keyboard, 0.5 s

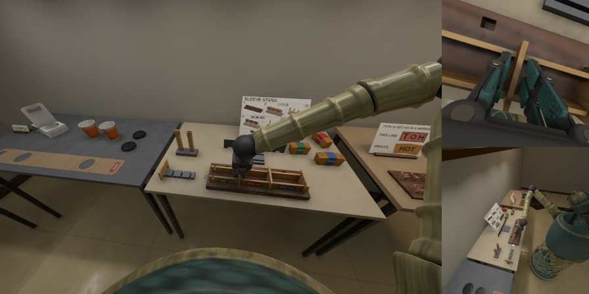R 90 552 451, 3 95 32, 99 1 -12, 24. Base. Camera 1442, 0 66 75, 100 0 0

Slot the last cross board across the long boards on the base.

> a28 r47 w4 z8
